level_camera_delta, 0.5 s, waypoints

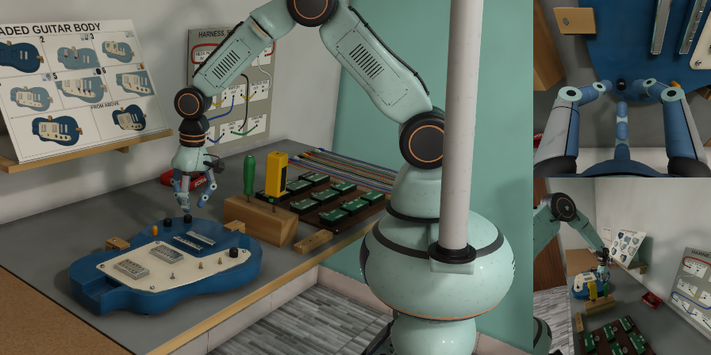R -143 572 1343, 0 100 -1, -93 0 -36, 34, tips 0 -25 147, 22 13 147, -22 12 147. Base. Camera 626, 3 34 94, 100 -7 0

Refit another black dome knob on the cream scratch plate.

R496500505501500500499t500501499i500500499m500500500 B499500500
